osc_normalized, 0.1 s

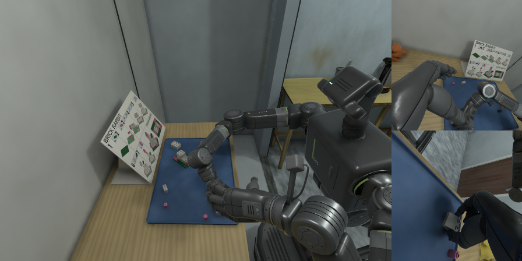R 507 52 24, 19 45 -87, -92 39 0, 14, tips 15 26 124, 15 68 125, 7 43 72, -10 40 64, -21 39 58. L 501 167 336, 0 -84 -54, -100 -3 4, 96, tips 15 12 123, 21 -106 124, 4 -106 125, -13 -107 122, -28 -104 102. Camera 597 504 789, -3 -78 -62, -99 8 -6

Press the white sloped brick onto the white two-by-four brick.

[0.011, -0.035, 0.016, -0.001, 0.000, -0.061, 0.99, 0.000, 0.000, 0.000, 0.000, 0.000, 0.000, 0.000, 0.000, -0.009, 0.000, 0.000, -0.011, 0.001, 0.006, -0.009, 0.000, 0.000, 0.000, 0.000, 0.000, 0.000, -1.00, 0.000, 0.000, 0.000, 0.000, 0.000, 0.000, 0.000, 0.000, 0.000, 0.000, 0.000, 0.000, 0.000, 0.000, 0.000]
